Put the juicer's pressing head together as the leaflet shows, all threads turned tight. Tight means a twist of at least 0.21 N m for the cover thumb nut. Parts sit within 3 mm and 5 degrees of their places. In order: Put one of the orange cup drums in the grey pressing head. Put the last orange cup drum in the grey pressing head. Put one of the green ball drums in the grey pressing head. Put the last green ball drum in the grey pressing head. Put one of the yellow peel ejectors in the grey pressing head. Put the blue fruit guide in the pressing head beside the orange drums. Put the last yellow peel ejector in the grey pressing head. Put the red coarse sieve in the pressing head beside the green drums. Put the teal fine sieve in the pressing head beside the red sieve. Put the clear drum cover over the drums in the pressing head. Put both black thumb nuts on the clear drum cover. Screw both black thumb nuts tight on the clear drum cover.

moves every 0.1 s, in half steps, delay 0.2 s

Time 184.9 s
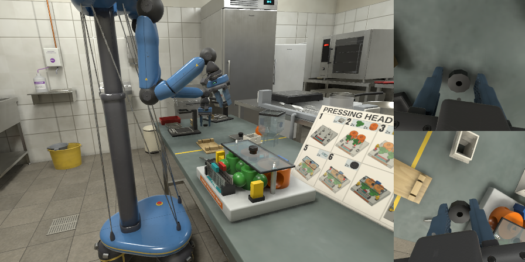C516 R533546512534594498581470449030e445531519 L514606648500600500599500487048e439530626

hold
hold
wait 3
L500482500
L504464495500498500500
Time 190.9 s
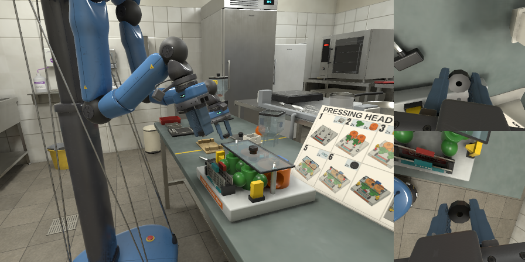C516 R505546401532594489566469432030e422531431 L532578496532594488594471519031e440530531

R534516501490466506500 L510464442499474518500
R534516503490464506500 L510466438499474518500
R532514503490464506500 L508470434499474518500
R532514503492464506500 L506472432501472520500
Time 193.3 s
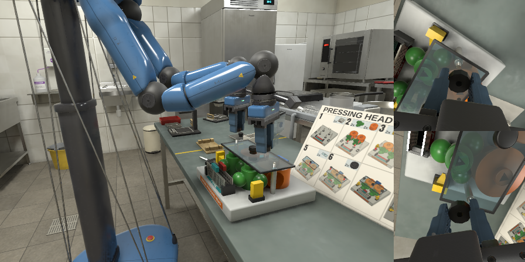C516 R548560403505600498565498576030e469522420 L537562460500600500576500565031e472512505

R518502503502480504500
R512500500500486502500
R506500500500492500500
hold
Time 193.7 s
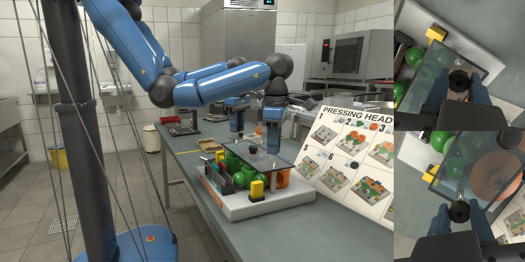C516 R554562404500600500546500589030e477517419 L537562460500600500576500565031e472512505

hold
hold
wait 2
R500512500 L498514500
R500526498498500502500 L498528500
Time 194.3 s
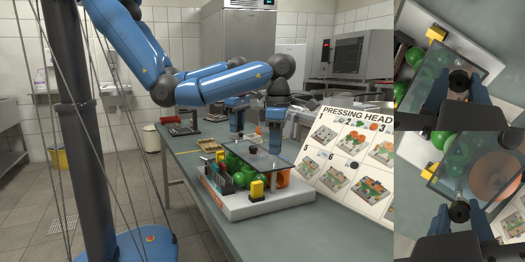C516 R555562404500600500544500590030e477517419 L537562460500600500576500565031e472512505

R498530498 L498532500
R498526500 L498528500498500498500
R498522500 L498522500
R500516500 L498516500
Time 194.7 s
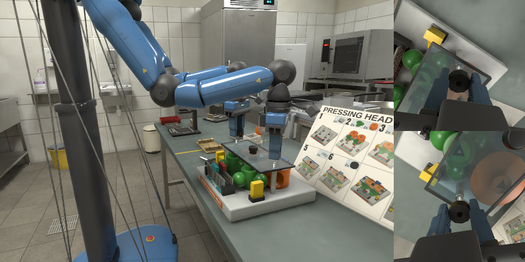C516 R555567403499600499544501590030e477517419 L537567460500600500576500565031e471513505

R500512500 L500512500
R500510500 L500510500
L500506500
hold
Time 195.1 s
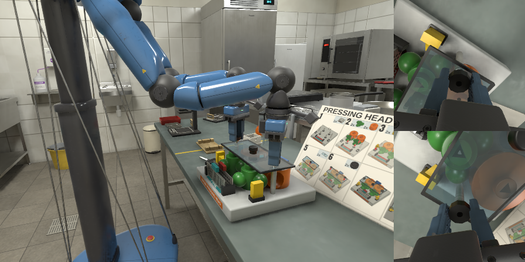C516 R555571403499600499544501590030e477517419 L537571460501600499576500565031e470513505

hold
R500502500500544500500 L500502500500544500500
R500502500500588500500 L500502500500586500500
R500502500500602500500 L500502500500602500500
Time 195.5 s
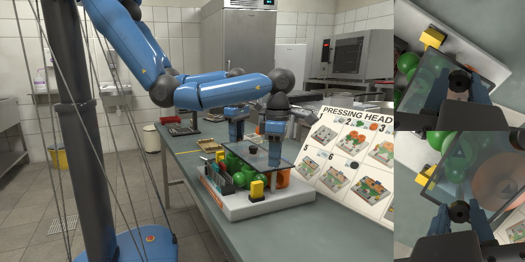C516 R555571403499600499555501584030e477517419 L537571460501600499584500555031e471513505

R500502500500602500500 L500502500500604500500
R500502500500600500500 L500502500500602500500
R500502500500602500500 L500502500500602500500
R500502500500602500500 L500502500500604500500
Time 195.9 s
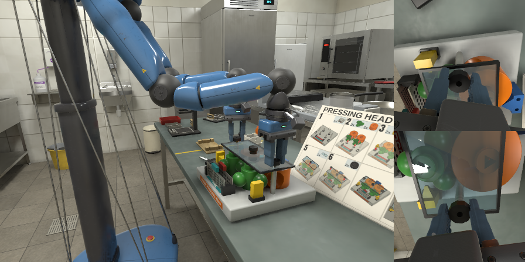C516 R555571403499600500598501522030e477517419 L537571460500600499598500481031e471513505

R500502500500602500500 L500502500500604498500
R500502500500602500500 L500502500500602498500
R500502500500602500500 L500502500500602500500
R500502500500602500500 L500502500500604500500
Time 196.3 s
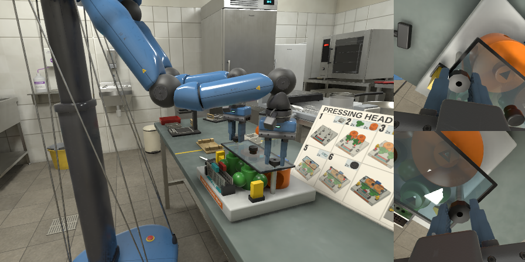C516 R555571403499600500589501455030e477517419 L537571460500600499565499424031e471513505

R500502500500600500500 L500504500500604500500
R500502500500602500500 L500504500500604500500
R500502500500602500500 L500504500500602500500
R500502500500602500500 L500504500500602500500
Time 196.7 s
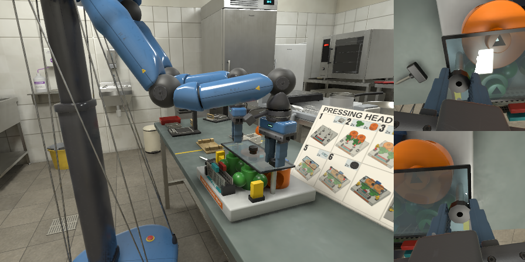C516 R555571403500600501533501406030e477517419 L537571459500600500493500400031e471513505

R498502500500602500500 L500504500500604500500
R498502500500602500500 L500504500500604500500
R498502500500602502500 L500504500500604500500
R498502500500602502500 L500504500500604500500
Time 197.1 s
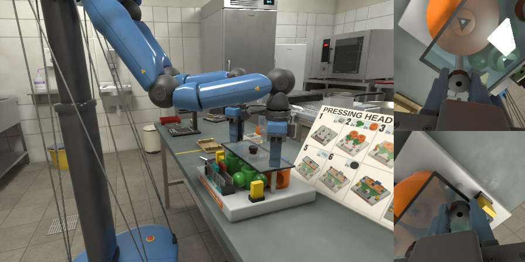C516 R555571403501600501457501410030e476517419 L537571459499600500425500434031e471512505

R498502500500602500500 L500504500500604500500
R498502500500602500500 L500504500500602500500
R498502500500602502500 L500504500498602500500
R498502500500602500500 L500504500500604500500
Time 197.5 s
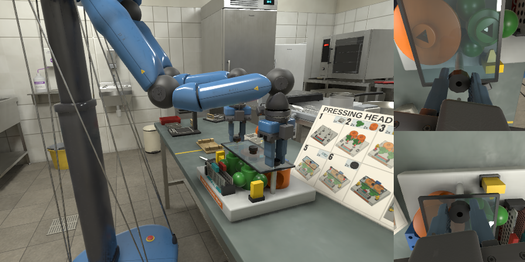C516 R555571403501600500403501475030e476518419 L537571459500600500401500514031e471512505

R498502500500600500500 L500504500500604500500
R498502500500600500500 L500504500500604500500
R498502502500602500500 L500504500500602500500
R498502502500602500500 L500504500500602500500
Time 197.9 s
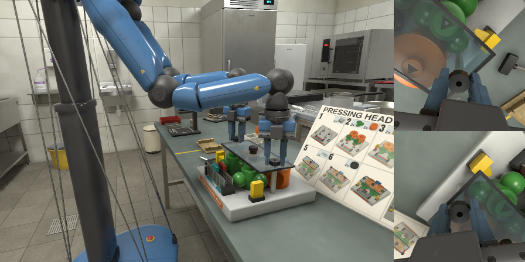C516 R555571403501600499413501549030e476518419 L537571459500600500440500580031e471513505

R498502502500602500500 L500504500500604500500
R498502502500602500500 L500504500500604500500
R500502502500594500500 L500504500500596500500
R500502500500558500500 L500504500500560500500
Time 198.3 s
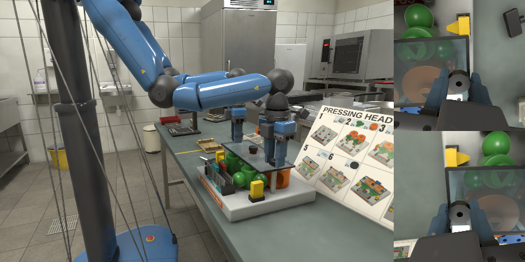C516 R555571403500600499472501596030e476518419 L537571459500600500512500599031e471513505

R500502500500520500500 L500504500500522500500
hold
hold
R500502500500500500510 L500504500500500500510
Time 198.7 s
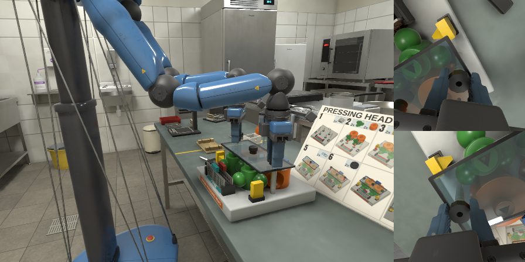C516 R555571403500600499498501600030e477517419 L537571460500600500538500592031e471513505

R500502500500500500509 L500504500500500500508
hold
hold
R500500500
hold
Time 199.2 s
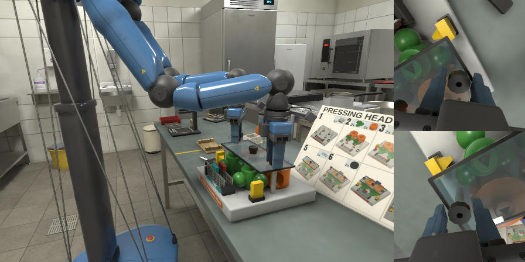C516 R555572403500600499499501600040e476518419 L537572460500600500538500592041e471513505

R500498500500492500500 L498498500500494500500
R500498500500454500500 L498498500500456500500
R500498500500414500500 L500498500500416500500
R500500500500396500500 L500498500500396500500
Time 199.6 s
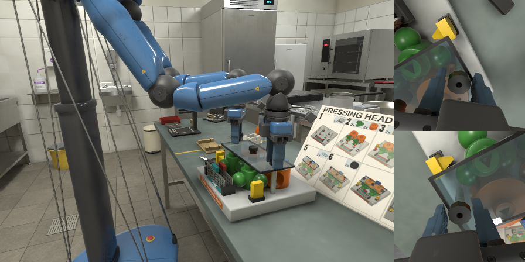C516 R555572403500600499484501599039e476518419 L537572459500600500525500597039e471513505

R500500500502394500500 L500500500500394500500
R500500500502394500500 L500500500500394500500
R500498500500394500500 L500498500500394500500
R500498500500394500500 L500498500500394500500
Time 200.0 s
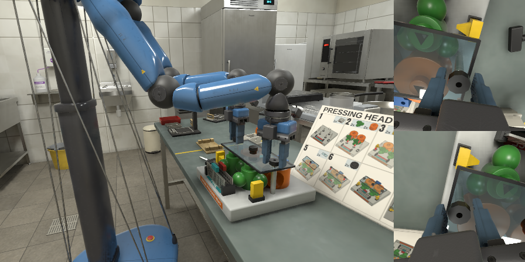C516 R555572403501600500418501557039e476518419 L537572459500600500448500585039e471513505

R500500500500392500500 L500500500500394500500
R500500500500394500500 L500500500500394500500
R500500500500394500500 L500500500500394500500
R500500500500394500500 L500500500500394500500
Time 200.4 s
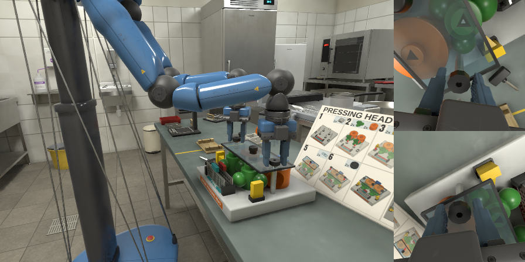C516 R555572403501600500401501490039e476518419 L537572459500600500405500531039e471513505

R500498500500394500500 L500500500500394500500
R500498500500394500500 L500498502500392500500
R500500500500394500500 L500498502500394500500
R500500500500394502500 L500500500500394500500
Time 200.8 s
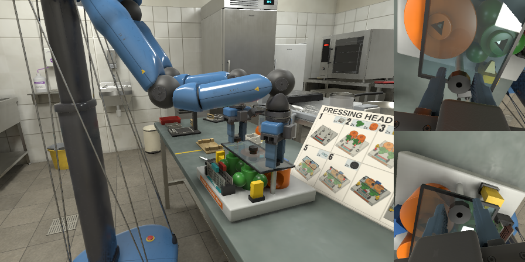C516 R555572403500600501447501415039e476518419 L537572459500600500417500444039e471513505

R500500500500394500500 L500500500500394500500
R500500500500392500500 L498498500500394500500
R498500500498392500500 L498498500500394500500
R498498502500394500500 L500500500500394500500
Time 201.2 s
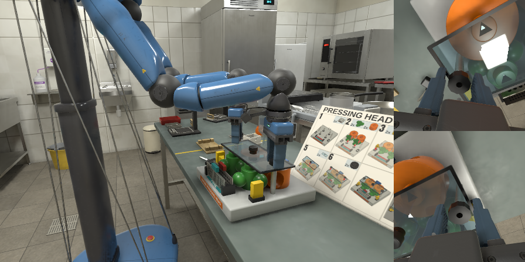C516 R555572403500600501525501403039e477517419 L537572460500600500483500401039e471513505

R498500502500394500500 L500500500500394500500
R500500500500394500500 L500498500500394500500
R500500500500394500500 L500498500500394500500
R500498500500394500500 L500500500500394500500
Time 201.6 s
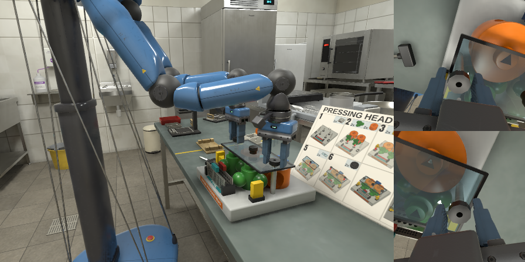C516 R555572403499600500587501451039e477517419 L537572460500600500560500420039e471513505

R498498500500394500500 L498500500500394500500
R498500500500394500500 L498498500500394500500
R500500500500392500500 L498498500500394500500
R500500500500392500500 L500500500500394500500
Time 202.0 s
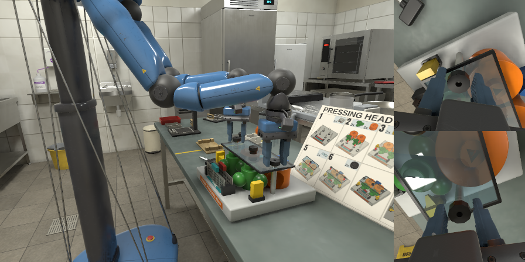C516 R555572403499600500598501520039e477517419 L537572460500600500598500478039e471513505

R500500500500402500500 L500500500500400500500
R500500500502440500500 L500500500500438500500
R500498500502478500500
L500500500500498500500
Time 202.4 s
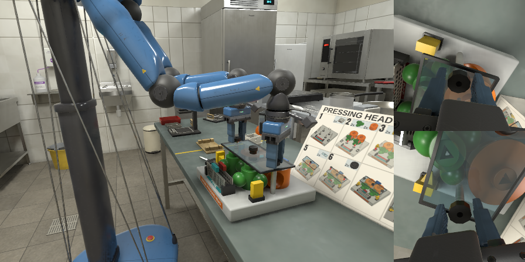C516 R555572403499600500559501581039e477517419 L537572459500600500587500550039e471513505

R498500500500500500482 L500498500500500500482
hold
hold
hold
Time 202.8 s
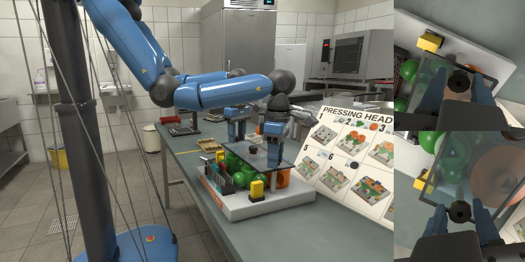C516 R555572403499600500555500584039e477517419 L537572459500600500585500553039e471513505

hold
R500498500
R500498500500508500500 L500500500500506500500
R500498500498546500500 L500500500500544500500
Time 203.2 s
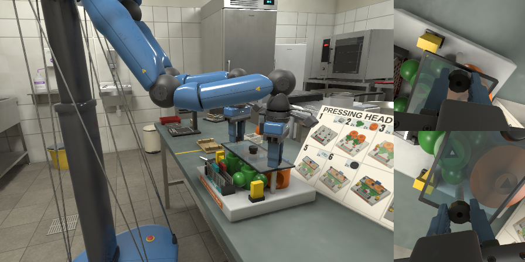C516 R555572403499600500555500584031e477517419 L537572459500600500585501553031e471513505

R500498500498586500500 L500500500500586498500
R500498500500604500500 L500500500500604498500
R500498500498606500500 L500500500500606500500
R500498500498606500500 L500500500500606500500
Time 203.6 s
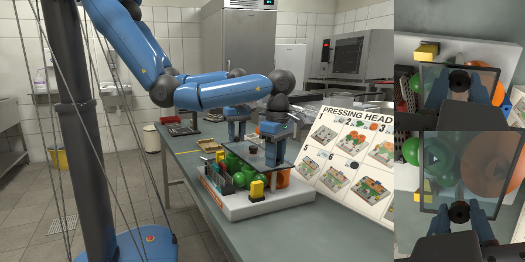C516 R555572403500600500590500543031e477517419 L537572459500600500600500502031e471513505

R500498500500606500500 L500500500500606500500
R500498500500606500500 L500500500500606500500
R500498500500608500500 L500500500498606500500
R500498500500608500500 L500500500498606500500
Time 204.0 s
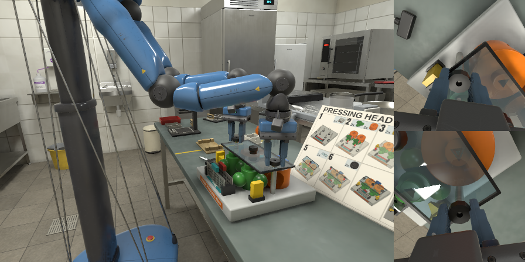C516 R555572403500600500597500474031e477517419 L537572459500600500578500437031e471513505

R500498500500606500500 L500500500500606500500
R500498500500606500500 L500500500500606500500
R500498500500606500500 L500500500498606500500
R500498500500606500500 L500500500498606500500
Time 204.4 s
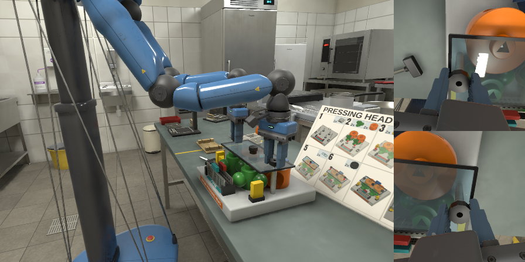C516 R555572403500600500538500408031e477517419 L537572459500600500498500400031e471513505

R500498500500608500500 L500500500500608500500
R500498500500606500500 L500500500500606500500
R500500500500606500500 L500500500500606500500
R500500500500606500500 L500500500500606500500
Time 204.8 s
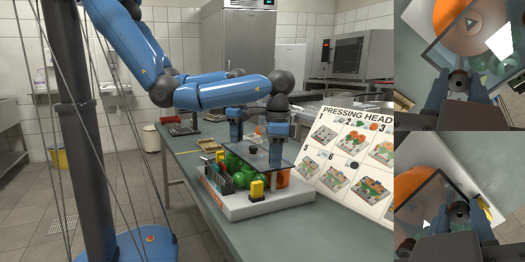C516 R555572403500600500469500405031e477517419 L537572460500600500433500426031e471513505

R500500500500606500500 L500500500500606500500
R500500500500608500500 L500500500500606500500
R500500500500608500500 L500500500500608500500
R500500500500606500500 L500500500500606500500
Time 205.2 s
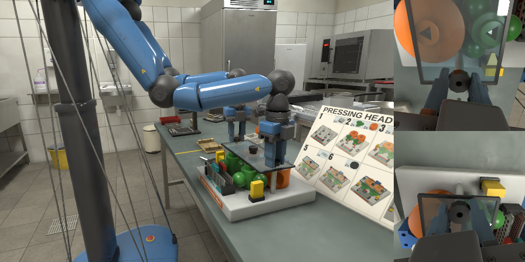C516 R555572403500600500406500467031e477517419 L537572460500600500400500507031e471513505

R500500500500606500500 L500500500500606500500
R500500500500606500500 L500500500500606500500
R500500500500606500500 L500500500500606500500
R500500500500608500500 L500500500500606500500
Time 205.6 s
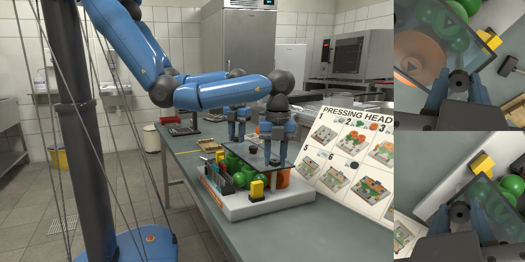C516 R555572403500600500411500545031e477517419 L537572460500600500436500577031e471513505

R500500500500608500500 L500500500500606500500
R500500500500606500500 L500500500500606500500
R500500500500598500500 L500500500500600500500
R500500500500562500500 L500500500500562500500
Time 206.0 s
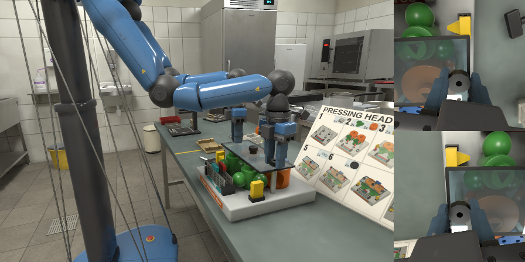C516 R555572403500600500471500596031e477517419 L537572459500600500512500599031e471513505

R500500500500522500500 L500500500500522500500
hold
hold
R500500500500500500510 L500500500500498500510
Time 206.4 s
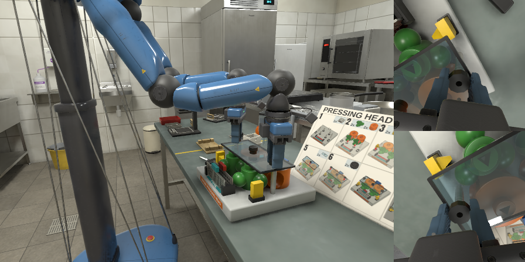C516 R555572403500600500499500600031e477517419 L537572459500600500539500592031e471513505

R500500500500500500508 L500500500500500500508
L500500500500500500500
hold
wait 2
R498498500500492500500 L498500500500492500500
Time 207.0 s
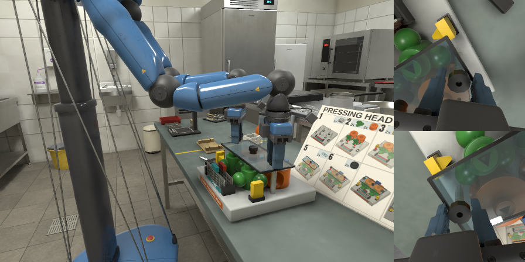C516 R555572403500600500499500600039e477517419 L537572459500600500538500592039e471513505

R498498500500454500500 L498500500500456500500
R500498500500416500500 L500498500500416500500
R500498500500398500500 L500498502500398500500
R500500500500394500500 L500500502500394500500
